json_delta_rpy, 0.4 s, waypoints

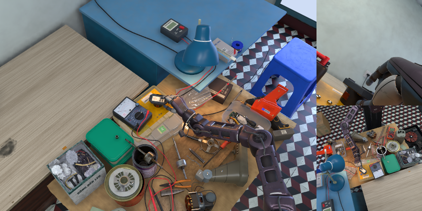R 687 -379 117, 86 3 -51, 51 -12 85, 18, tips 13 18 104, 13 61 105, 5 36 62, -8 33 56, -18 33 50. Camera 246 240 1244, 33 -44 -84, -76 -65 4

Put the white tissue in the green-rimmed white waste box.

{"arm": {"position": {"x": -12.6, "y": 1.0, "z": 2.4}, "rotation": {"roll": -0.1, "pitch": 1.8, "yaw": -0.1}, "grip": 0.26, "thumb": {"thumb_x": -0.1, "thumb_y": -1.2, "thumb_z": 0.0}, "index": {"index_x": -1.0, "index_y": 2.0, "index_z": 0.0}, "middle": {"middle_x": -0.1, "middle_y": 0.0, "middle_z": 0.1}, "ring": {"ring_x": -0.1, "ring_y": 0.1, "ring_z": 0.1}, "little": {"little_x": 0.2, "little_y": 0.0, "little_z": 0.0}}}
